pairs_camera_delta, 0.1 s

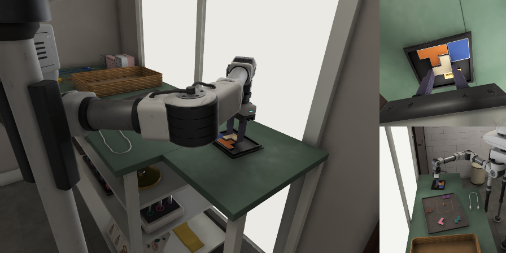R 151 31 815, -3 90 43, -51 -38 77, 42. Base. Camera 403, 3 -90 -43

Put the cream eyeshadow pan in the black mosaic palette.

position x=-1 y=+1 z=+0 grip=-6 | base forward=+0 left=+0 turn_left=+0.0
